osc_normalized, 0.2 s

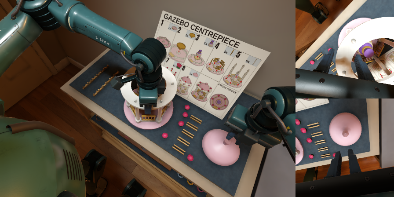R 441 -335 179, 1 0 -100, 1 -100 0, 17. L 391 -59 182, 0 1 -100, 82 57 1, 51. Base. Camera 168 -213 647, 43 30 -85, 57 -82 0

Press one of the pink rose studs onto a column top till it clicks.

[0.063, 0.110, -0.075, 0.000, 0.000, -0.042, 0.59, -0.002, 0.038, 0.119, -0.014, 0.000, 0.014, 0.08, 0.000, 0.000, 0.000]
